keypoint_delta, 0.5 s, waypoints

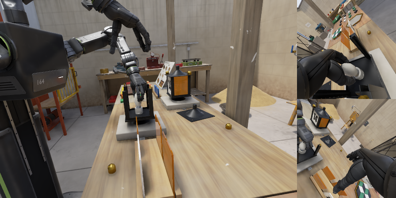R -54 -24 448, 0 100 0, 91 0 41, 81, tips 13 -10 103, 18 89 104, 3 90 105, -11 90 102, -24 88 86. L -67 185 679, -1 100 1, -48 -1 88, 43, tips 13 -12 105, 20 -68 106, 5 -67 105, -8 -35 53, -18 -33 49. Base. Camera 339, -2 28 96, 100 8 0

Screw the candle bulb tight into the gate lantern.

R500500502500499499500500499t500500500 L501499502477501438524500555t500495500i500505500m500505500r500501502l500500501 B500500500
